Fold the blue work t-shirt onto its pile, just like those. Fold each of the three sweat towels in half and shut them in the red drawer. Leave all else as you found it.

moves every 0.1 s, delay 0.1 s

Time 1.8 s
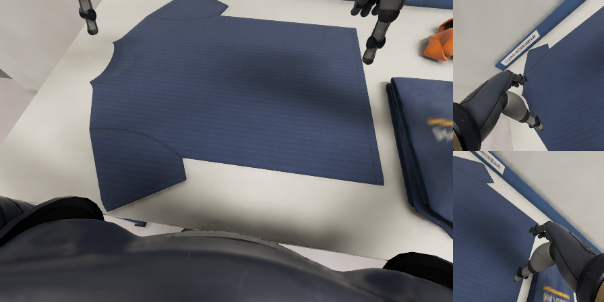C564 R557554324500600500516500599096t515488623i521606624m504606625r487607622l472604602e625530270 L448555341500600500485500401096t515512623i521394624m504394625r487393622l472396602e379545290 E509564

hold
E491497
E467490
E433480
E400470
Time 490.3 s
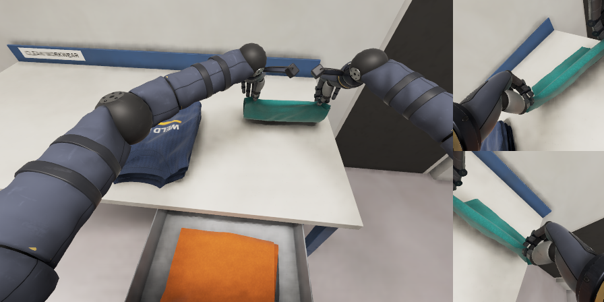C549 R579602389501599510502490599000t517542623i521559626m504555625r488551622l472553609e611564286 L526602394502599511477511403000t515457623i520442625m504444625r488449622l473447610e454561317 E506549

R495477491499500500500e504487498 L494477491e490486502
R494477490498500500500 L494477490499500500500
R494477488 L493477489
R494478487 L494479487498500500500
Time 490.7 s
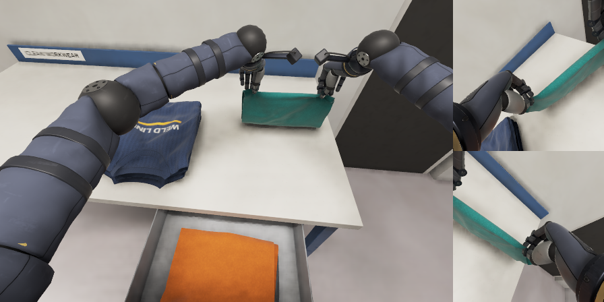C549 R577593385501600509502491600000t517542623i521559626m504555625r488551622l472553609e612560286 L524593391502600509477509403000t515457623i520442625m504444625r488449622l473447610e451557318 E506549

R493479487499500500500 L493480487498500501500
R493481487498500501500 L493481487
R492483487 L491483487499500500500
R491485486499500500500 L491485486498500500500
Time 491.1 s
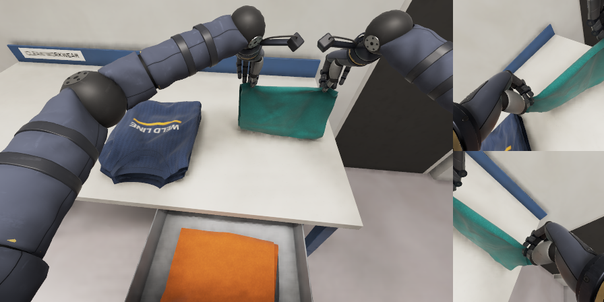C549 R574584379501600507502493600000t517542623i521559626m504555625r488551622l472553609e614557284 L521584385501600508477508403000t515457623i520442625m504444625r488449622l473447610e446553318 E506549

R490487484498500500500 L490487484
R489488483 L489488483e484491499
R488489483 L487489483499500500500e481492498
R488491484499500500500 L487491484498500500500
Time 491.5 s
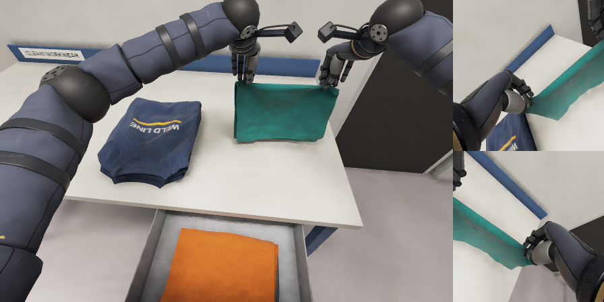C549 R569578372500600505502495600000t517542623i521559626m504555625r488551622l472553609e616554283 L516578378501600506477506403000t515457623i520442625m504444625r488449622l473447610e437549317 E506549

R490494487 L490494487
R493496492 L494497492
R497498496 L497498496
hold
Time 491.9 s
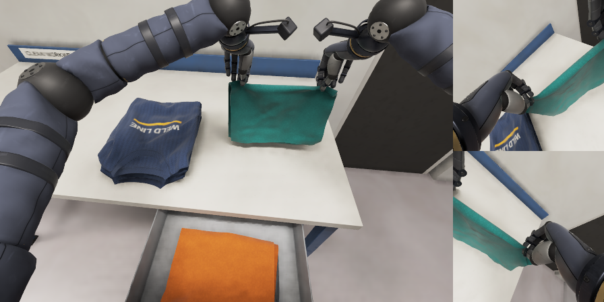C549 R566576367501600504502496600000t517542623i521559626m504555625r488551622l472553609e616553282 L512576373501600505477505403000t515457623i520442625m504444625r488449622l473447610e433549317 E506549

hold
hold
B498500500
B491500500
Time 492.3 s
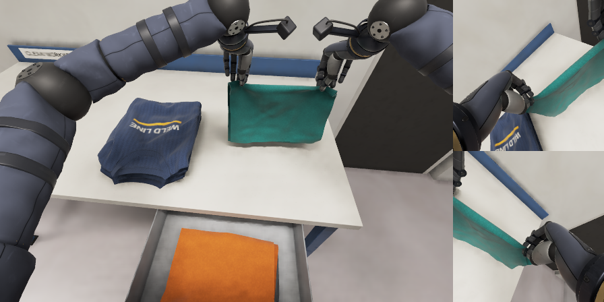C549 R565576367500600504502496600000t517542623i521559626m504555625r488551622l472553609e616553282 L512576373501600504477504403000t515457623i520442625m504444625r488449622l473447610e433549316 E506549

B481500500
B469500500
R500497495 B458500500
B449500500
